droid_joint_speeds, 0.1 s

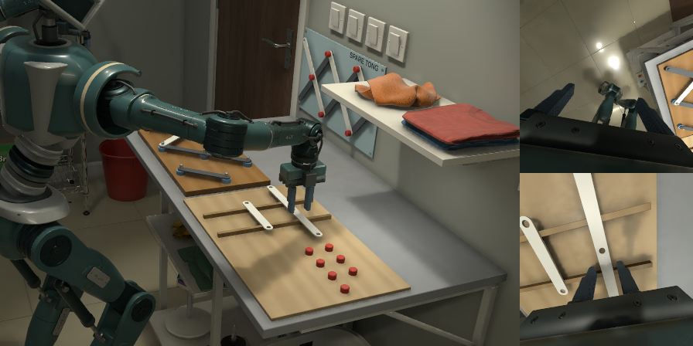R joints 105 86 -117 89 91 -77 -62, 384 -542 48, 0 0 -100, 91 -42 0, 37. L joints 121 81 -95 120 -72 110 -113, 330 358 253, 0 0 -100, 42 -91 0, 110. Torso joints 323. Base. Camera -916 -1443 862, 71 57 -42, 65 -76 7

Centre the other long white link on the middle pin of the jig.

[-0.13, -0.04, -0.06, -0.06, 0.02, 0.18, -0.02, 0.66, 0.00, 0.00, 0.00, 0.00, 0.00, 0.00, 0.00, 0.00, 0.000, 0.000, 0.000, 0.00]
